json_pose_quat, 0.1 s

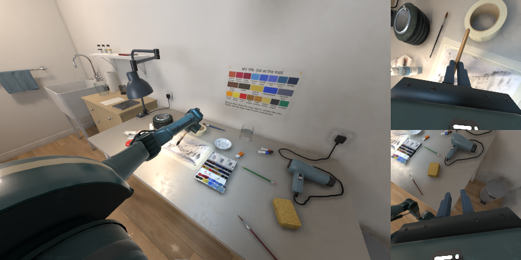R 384 -365 243, 57 42 -70, 65 -76 8, 23. L 656 495 101, 33 52 -79, 19 -85 -49, 8. Base. Head 35 33. Camera 102 51 565, 69 48 -55, 57 -82 0
{"right": {"position": [0.384, -0.365, 0.243], "rotation": [0.098, -0.860, -0.335, -0.372], "gripper": 0.023}, "left": {"position": [0.656, 0.495, 0.101], "rotation": [0.269, -0.944, -0.045, -0.186], "gripper": 0.008}, "base": [0.000, 0.000, 0.000], "head": [0.607, 0.580]}

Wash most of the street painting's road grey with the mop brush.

{"left": {"position": [0.653, 0.490, 0.087], "rotation": [0.268, -0.944, -0.046, -0.186], "gripper": 0.000}, "head": [0.604, 0.580]}
